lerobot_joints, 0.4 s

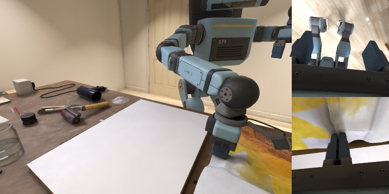R joints 76 39 -81 47 80 -85 -37, 766 -510 54, -4 -4 -100, 71 -71 0, 2. L joints 88 13 -78 99 90 -102 86, 510 -31 269, 0 0 -100, 0 -100 0, 94. Torso joints 309. Camera 1031 -766 342, -91 18 -37, 20 98 -2
{"right_j1.pos": 75.6, "right_j2.pos": 39.3, "right_j3.pos": -81.3, "right_j4.pos": 47.1, "right_j5.pos": 80.4, "right_j6.pos": -84.7, "right_j7.pos": -37.3, "right_grip.pos": 2, "left_j1.pos": 88.4, "left_j2.pos": 12.6, "left_j3.pos": -77.7, "left_j4.pos": 98.9, "left_j5.pos": 90.3, "left_j6.pos": -102.1, "left_j7.pos": 86.2, "left_grip.pos": 100, "t1.pos": 309.5}

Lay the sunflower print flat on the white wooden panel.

{"right_j1.pos": 77.5, "right_j2.pos": 38.8, "right_j3.pos": -81.9, "right_j4.pos": 47.2, "right_j5.pos": 79.3, "right_j6.pos": -88.1, "right_j7.pos": -36.7, "right_grip.pos": 0, "left_j1.pos": 88.4, "left_j2.pos": 12.7, "left_j3.pos": -77.7, "left_j4.pos": 99.0, "left_j5.pos": 90.3, "left_j6.pos": -102.1, "left_j7.pos": 86.2, "left_grip.pos": 100, "t1.pos": 309.6}
